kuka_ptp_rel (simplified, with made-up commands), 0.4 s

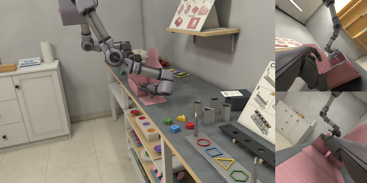R joints 15 10 54 72 -99 -118, 352 -163 798, -11 50 -86, -22 83 51, 30, tips 56 104 74, 30 144 96, 5 153 102, -20 145 98, -44 122 85. L joints -8 25 94 106 -75 -92, 357 176 926, 15 -67 -73, -15 71 -68, 24, tips 16 -20 108, 23 -75 110, 5 -44 74, -11 -40 66, -27 -38 59. Torso joints 598. Base. Camera 49 -1466 1318, 17 93 -33, 98 -21 -8

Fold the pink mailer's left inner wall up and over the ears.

R: GRIP(28.2)
R: SET_index({index_x -0.9, index_y -1.2, index_z 1.1})
L: PTP_REL {A1 -1.28, A2 -8.88, A3 9.18, A4 -10.08, A5 0.45, A6 8.27}
L: GRIP(23.2)
